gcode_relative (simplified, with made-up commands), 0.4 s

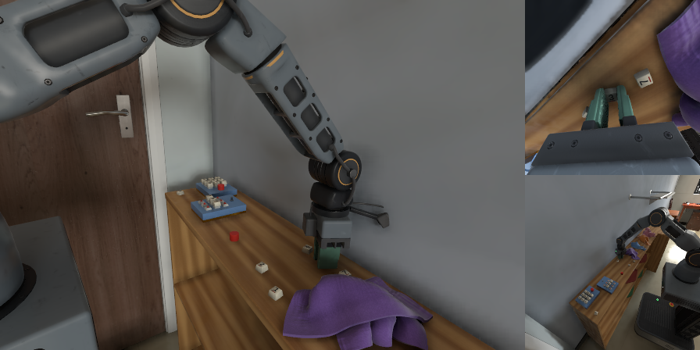R 567 -124 14, 0 0 -100, -62 -79 0, 17. Base. Camera 164 -386 318, 63 72 -28, 75 -66 2

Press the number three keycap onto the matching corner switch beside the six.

G91 G1 X-0.4 Y1.4 Z14.7 A0.0 B0.0 C0.0 S0.3
